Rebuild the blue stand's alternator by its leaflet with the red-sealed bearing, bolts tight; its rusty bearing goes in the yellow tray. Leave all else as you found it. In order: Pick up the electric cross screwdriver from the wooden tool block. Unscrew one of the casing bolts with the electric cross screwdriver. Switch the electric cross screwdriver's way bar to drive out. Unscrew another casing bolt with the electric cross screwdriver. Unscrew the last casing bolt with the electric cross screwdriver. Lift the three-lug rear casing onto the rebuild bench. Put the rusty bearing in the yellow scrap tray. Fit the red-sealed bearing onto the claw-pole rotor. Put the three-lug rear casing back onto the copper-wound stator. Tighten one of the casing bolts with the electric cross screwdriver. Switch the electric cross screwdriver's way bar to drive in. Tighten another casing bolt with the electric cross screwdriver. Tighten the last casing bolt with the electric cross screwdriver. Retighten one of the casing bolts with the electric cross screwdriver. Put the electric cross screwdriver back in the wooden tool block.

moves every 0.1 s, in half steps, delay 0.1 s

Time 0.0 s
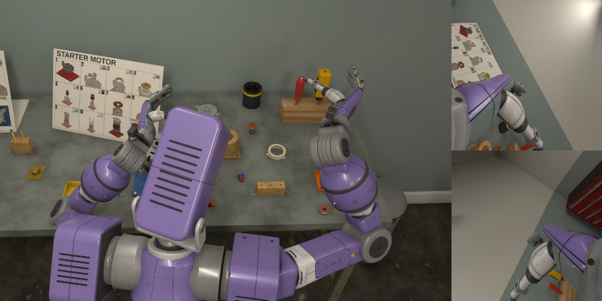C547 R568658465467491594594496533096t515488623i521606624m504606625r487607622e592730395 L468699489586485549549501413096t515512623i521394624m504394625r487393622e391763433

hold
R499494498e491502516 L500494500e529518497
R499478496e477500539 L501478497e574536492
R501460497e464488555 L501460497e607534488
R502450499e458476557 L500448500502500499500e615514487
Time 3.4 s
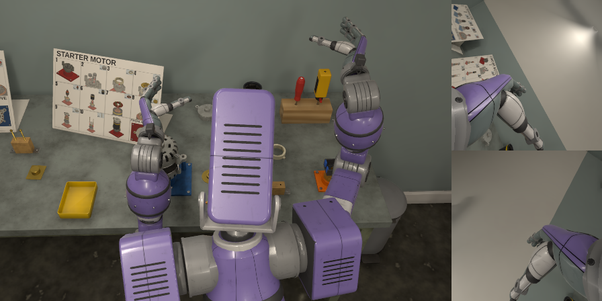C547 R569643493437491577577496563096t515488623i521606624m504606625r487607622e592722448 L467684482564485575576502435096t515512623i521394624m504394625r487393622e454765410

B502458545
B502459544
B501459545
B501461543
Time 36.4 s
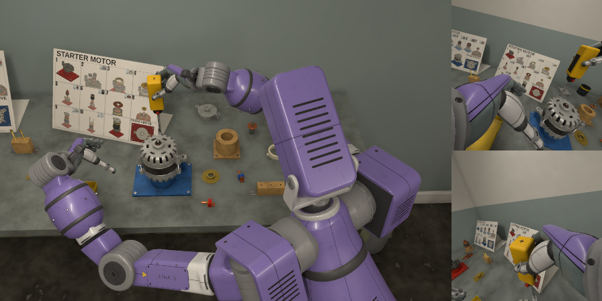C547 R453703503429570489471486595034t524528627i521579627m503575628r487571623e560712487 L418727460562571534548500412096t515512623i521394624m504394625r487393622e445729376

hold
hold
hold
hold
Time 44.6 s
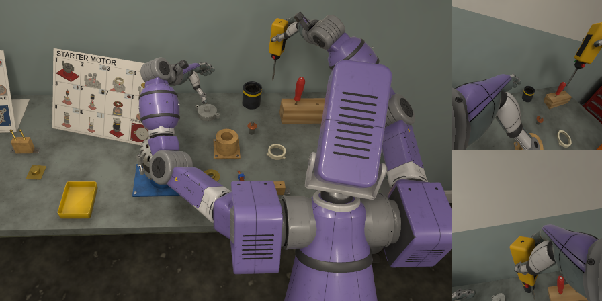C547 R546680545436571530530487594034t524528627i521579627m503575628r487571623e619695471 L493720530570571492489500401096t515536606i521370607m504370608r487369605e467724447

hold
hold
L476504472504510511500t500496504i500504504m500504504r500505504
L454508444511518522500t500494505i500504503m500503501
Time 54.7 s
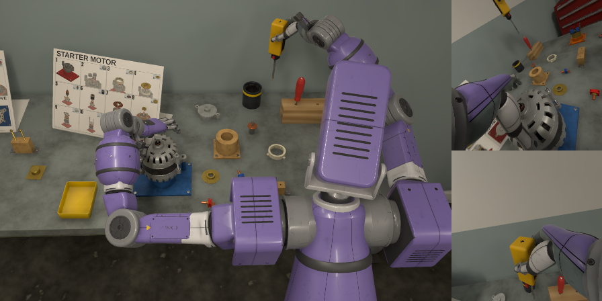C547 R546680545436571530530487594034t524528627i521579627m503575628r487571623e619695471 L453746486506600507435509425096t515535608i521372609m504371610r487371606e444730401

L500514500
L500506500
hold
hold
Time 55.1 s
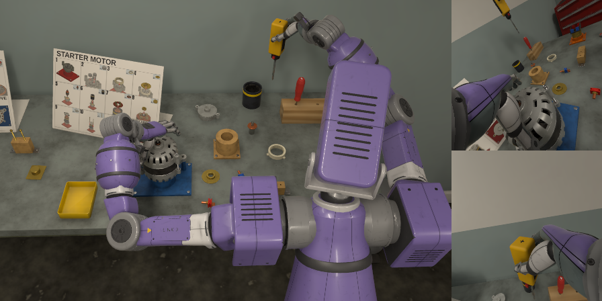C547 R546680545436571530530487594034t524528627i521579627m503575628r487571623e619695471 L453748486507599508435511425096t515535608i521372609m504371610r487371606e445732400

Lt500496504i500504504m500505504r500505504
hold
Lt500496504i500505504m500505504r500504504
Lt500497503i500506504m500505504r500504504
Lt500497502i500506504m500505504r500504504
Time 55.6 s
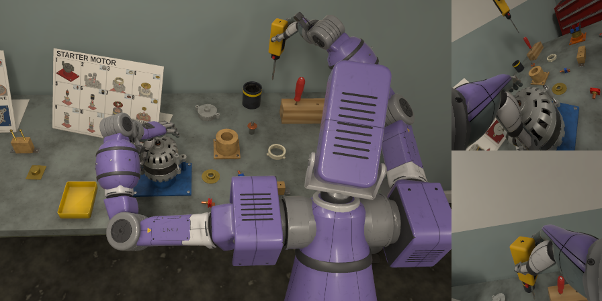C547 R546680545436571530530487594034t524528627i521579627m503575628r487571623e619695471 L453748486507599508435510425096t515531612i521377613m504377614r487376610e445732400

Lt500497502m500505504r500506504
Lt500497501i500504503m500505503r500506504
Lt500497502i500504503m500505504r500506504
Lt500497502i500504503m500505503r500505503
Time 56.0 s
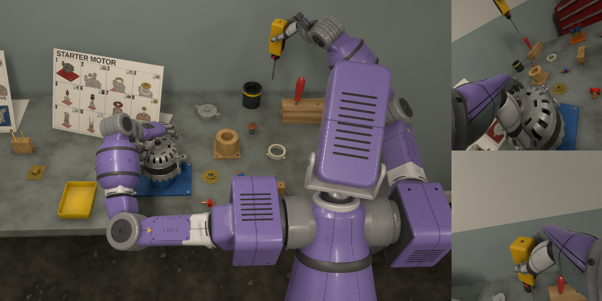C547 R546680545436571530530487594034t524528627i521579627m503575628r487571623e619695471 L453748486507599508435510425096t515526615i521383617m504383619r487383616e445732400

Lt500495503i500504503m500505503r500506503
Lt500495503i500505503m500506503r500505503
Lt500495503i500501500m501500500r500505503
Lt500496502m500499499r500504503
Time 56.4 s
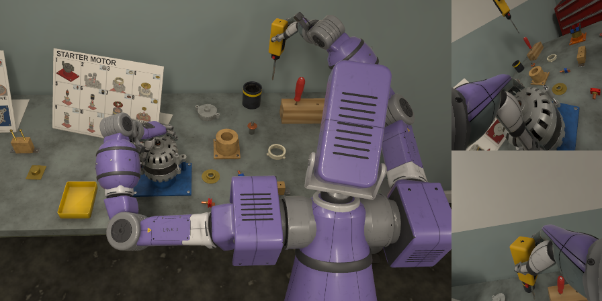C547 R546680545436571530530487594034t524528627i521579627m503575628r487571623e619695471 L453748486507599508435511425096t515521618i521387620m504388622r488389620e445732400

Lt500499500i500502501m500501500r500504502
Lt500485504i500512505m500509502
Lt501467506i499524507m500514503r501508502
Lt502452505i499531506m500518503r501510502
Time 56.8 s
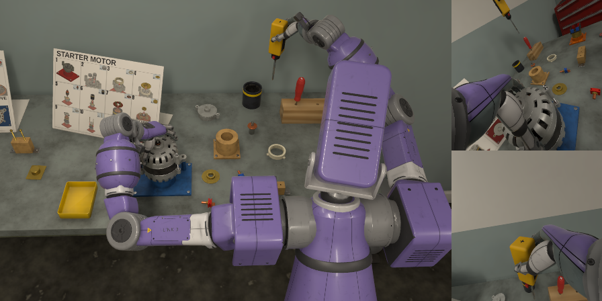C547 R546681545436571530530487594034t524528627i521579627m503575628r487571623e619695471 L453748486507599508435511425096t515518619i521388621m504388622r487391621e444732400

hold
Lt501452503i499532506m501518503
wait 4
L500498500
L502494500
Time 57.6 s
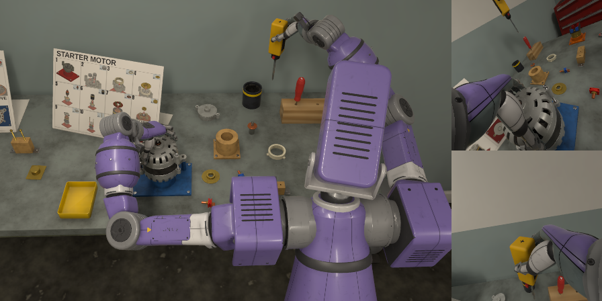C547 R546680545436571530530487594034t524528627i521579627m503575628r487571623e618695471 L453748485507600507435510425096t516516621i522388621m504388623r487391621e444732400

L502490502t498455501i498535506m501521502
L502486500
L500482500
L500482500t497457501r503512503
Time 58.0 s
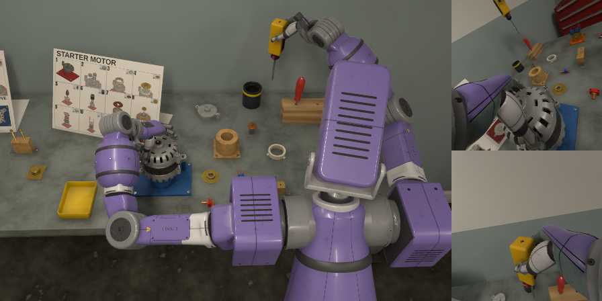C547 R546681545436571530530487594034t524528627i521579627m503575628r487571623e618695471 L453746485507599507435510425096t517514622i522387620m504386623r486390620e444731400

L502484500
L502486500
hold
L500494500t495457501i498537506
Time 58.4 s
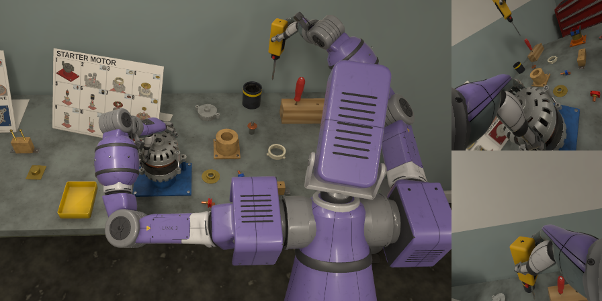C547 R546680545436571530530487594034t524528627i521579627m503575628r487571623e619695471 L453744485507599508435510425096t517514622i522387620m504386623r487390620e444730401

hold
hold
L500494500
Lt495458501r504513503
hold
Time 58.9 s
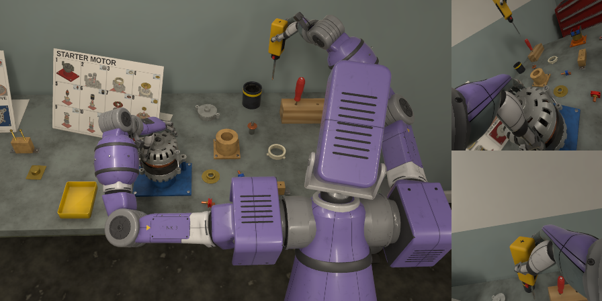C547 R546681545436571530530487594034t524528627i521579627m503575628r487571623e619695471 L453743486507599508435510425096t516514622i522387620m504386623r487390620e444729401

L500498498
L500494498
L500480498t494459501i497538506m502522502
L500460500
L502434500
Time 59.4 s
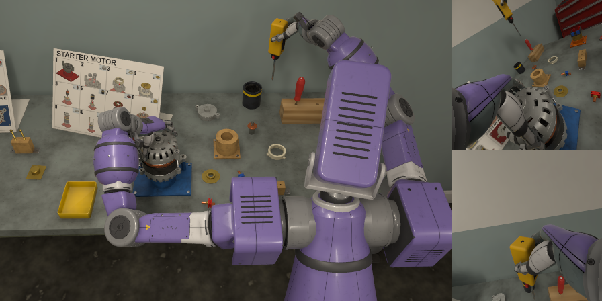C547 R546681545436571530530487594034t524528627i521579627m503575628r487571623e619695471 L453742486507599508435510425096t516514622i522387620m504386623r487390620e444729401

L502414500
L500404498
L500402498
L502400500
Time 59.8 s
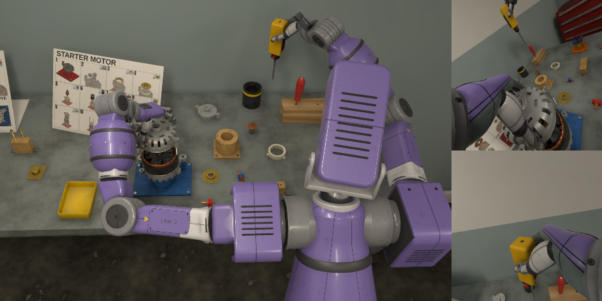C547 R546680545436571530530487594034t524528627i521579627m503575628r487571623e619695471 L453727486507599508435510425096t515514622i522387620m504386623r487390620e442720405

L509402502t495460501i496539506r504515503
L537442511
L567486519
L591524524500502500500
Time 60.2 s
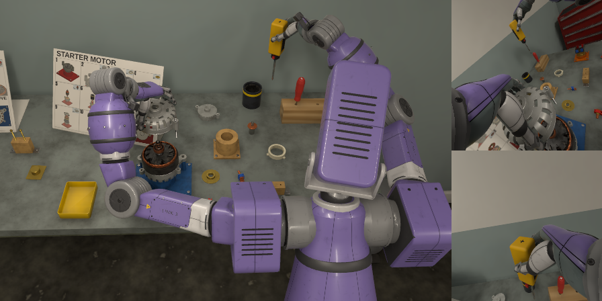C547 R546680545436571530530487594034t524528627i521579627m503575628r487571623e618695471 L456710486507599508435510425096t515514622i522387620m504386623r487390620e444715415

L597536525
L601542526t495461501
L601540526
L601540526
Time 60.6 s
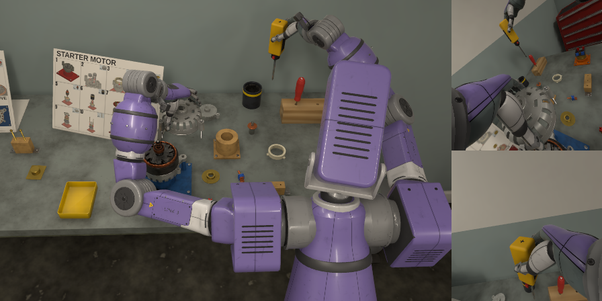C547 R546681545436571530530487594034t524528627i521579627m503575628r487571623e618695471 L477718492507600507435510425096t515514622i522387620m504386623r487390620e447722420

L604542527500502498500
L602542528
L601540526t495462502i496540506
L599540526502502500500
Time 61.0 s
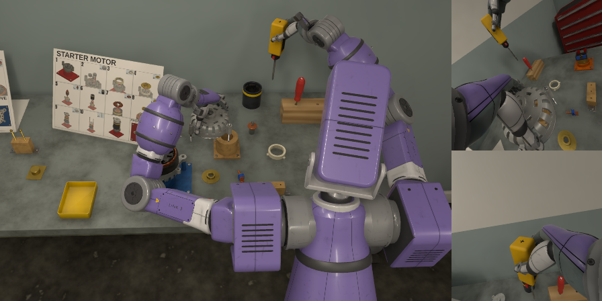C547 R546681545436571530530487594034t524528627i521579627m503575628r487571623e618695471 L499727498507600506434509425096t515514622i522387620m504386623r487390620e453729429

L599540524
L599540526500502500500
L603540525
L604540527
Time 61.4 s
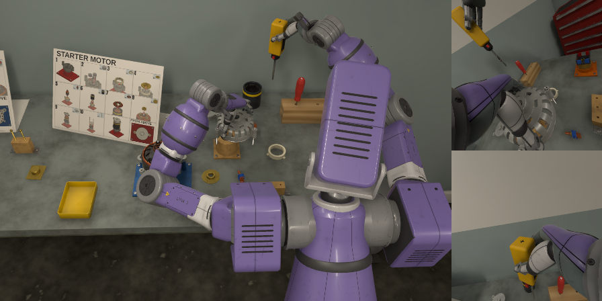C547 R546681545436571530530487594034t524528627i521579627m503575628r487571623e618695471 L516735502507600506433509426096t515515621i522387621m504387623r487390620e460733436

L603542525
L601542526
L601542526500502498500t497462502i496540506r504515503
L602540528
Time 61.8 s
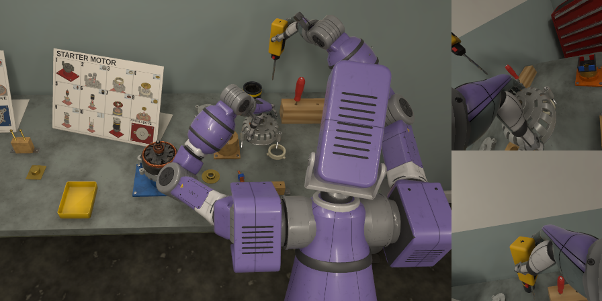C547 R546681545436571530530487594034t524528627i521579627m503575628r487571623e618695471 L538744508507600506433509426096t515515621i522387621m504387623r487390620e472738446

L599540526
L601542526502502500500
L599540526
L602542528
